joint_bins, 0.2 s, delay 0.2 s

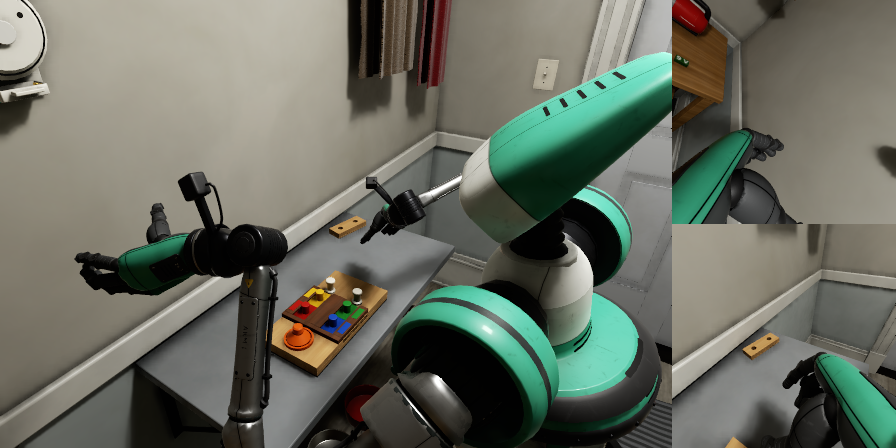R joints 115 57 -114 129 -136 91 -21, 517 -222 165, 55 19 -82, 31 -95 -1, 40, tips 15 9 124, 15 84 125, 7 44 74, -10 40 66, -22 39 60. L joints 38 52 13 135 22 -98 140, 493 396 456, 99 -14 -4, -12 -93 35, 96, tips 15 12 123, 21 -106 124, 4 -106 125, -13 -107 122, -28 -104 102. Torso joints 230. Base. Camera -78 595 771, 57 -65 -50, -76 -65 -1

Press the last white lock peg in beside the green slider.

done
